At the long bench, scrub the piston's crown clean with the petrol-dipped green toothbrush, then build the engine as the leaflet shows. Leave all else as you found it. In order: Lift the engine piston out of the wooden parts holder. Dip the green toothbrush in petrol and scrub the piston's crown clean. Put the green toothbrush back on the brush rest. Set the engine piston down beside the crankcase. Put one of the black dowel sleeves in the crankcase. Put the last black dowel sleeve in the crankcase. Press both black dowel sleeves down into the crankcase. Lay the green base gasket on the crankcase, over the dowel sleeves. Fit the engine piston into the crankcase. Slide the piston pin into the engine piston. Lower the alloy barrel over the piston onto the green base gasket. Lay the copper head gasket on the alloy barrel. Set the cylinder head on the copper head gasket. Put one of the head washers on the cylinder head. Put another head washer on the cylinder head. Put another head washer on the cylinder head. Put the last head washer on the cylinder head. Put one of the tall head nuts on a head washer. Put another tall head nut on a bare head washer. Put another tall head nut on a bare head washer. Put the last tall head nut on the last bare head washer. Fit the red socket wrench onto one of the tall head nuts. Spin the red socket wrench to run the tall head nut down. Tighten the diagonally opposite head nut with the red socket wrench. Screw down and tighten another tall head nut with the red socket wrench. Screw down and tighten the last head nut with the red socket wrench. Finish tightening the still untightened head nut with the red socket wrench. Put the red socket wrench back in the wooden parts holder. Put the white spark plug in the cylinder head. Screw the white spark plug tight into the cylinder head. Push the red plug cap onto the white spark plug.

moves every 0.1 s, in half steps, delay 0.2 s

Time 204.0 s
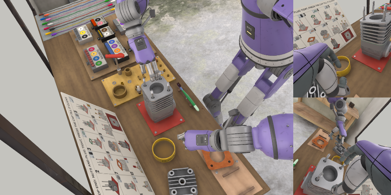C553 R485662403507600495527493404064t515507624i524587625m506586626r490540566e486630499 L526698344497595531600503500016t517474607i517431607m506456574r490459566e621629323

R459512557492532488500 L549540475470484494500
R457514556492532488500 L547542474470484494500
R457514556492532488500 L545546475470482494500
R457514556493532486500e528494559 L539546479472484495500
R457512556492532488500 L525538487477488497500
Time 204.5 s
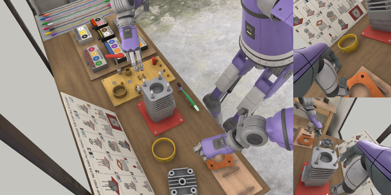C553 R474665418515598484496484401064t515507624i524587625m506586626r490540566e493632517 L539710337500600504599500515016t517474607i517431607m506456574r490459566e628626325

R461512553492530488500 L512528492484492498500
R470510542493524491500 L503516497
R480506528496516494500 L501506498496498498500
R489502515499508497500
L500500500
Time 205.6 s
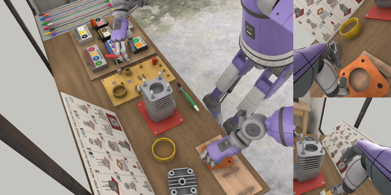C553 R465667430519594473470479407064t515507624i524587625m506586626r490540566e499630529 L542717335502600491598500522016t517474607i517431607m506456574r490459566e627631325

L479524513
L487528510
L495528507
L499520502
L500510500
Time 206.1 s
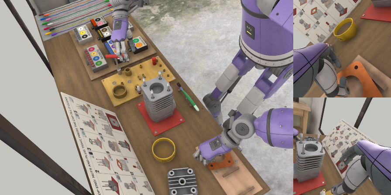C553 R465667430519594473470480407064t515507624i524587625m506586626r490540566e499630529 L537723339502600491598500522016t517474607i517431607m506456574r490459566e622639326

hold
hold
Lt500498500i500503500
Lt501496500i501505500
Lt501496500
Li501505500
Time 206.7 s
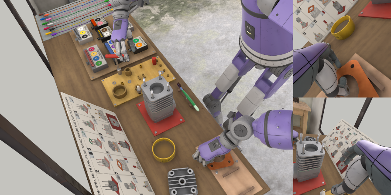C553 R465667430519594473470479407064t515507624i524587625m506586626r490540566e499630529 L537725339502600491598500522014t517473607i517433608m506456574r490459566e622640327

Lt500498500i500505500
Lt500502500i500501500
Lt500499498i500502498m500500499r500500498
Lt500498498m500500497r500500497
Lt500495498i500504498
Lt500497499m500500497r500500497
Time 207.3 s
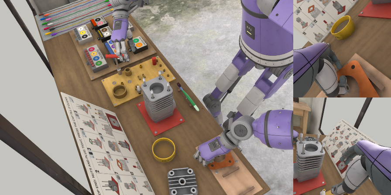C553 R465667430519594473470480407064t515507624i524587625m506586626r490540566e499630529 L537725339502600491598500522009t518471606i518438607m507456573r490459564e622639327

Lm500500497r500500497
Lm500500497
Lm500500497r500500497
L500492500m500500497
L500484500
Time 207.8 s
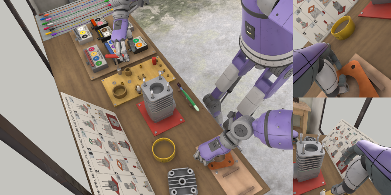C553 R465667430519594473470479407064t515507624i524587625m506586626r490540566e499630529 L537725339502600491598500522007t518469606i518438607m507456568r490459560e622639326

L498476499t500498499i500504499m500499498r500499498
L497470501
L496460505502498501500
L491446511502496501500
L480428522501494498500e490480492
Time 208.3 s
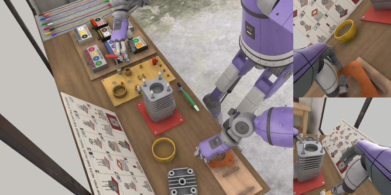C553 R465667430519594473470480407064t515507624i524587625m506586626r490540566e499630529 L537718339502600492597500522007t518469607i518439607m507455565r490458557e623636326

L472414532501492498500e480484492
L465412544501492498500e466498493
L457418552503492497500
L453426556503492497500
L448426558501492498500
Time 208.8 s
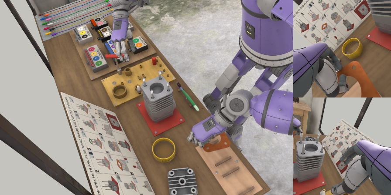C553 R465667430519594473470480407064t515507624i524587625m506586626r490540566e499630529 L529697349504600493596498529007t518469607i518439607m507455565r490458557e616634324

L444430563501492498500
L441438564501492498500
L439442564501494498500e386514520
L436444565501492498500e380504528
L435448564501492498500
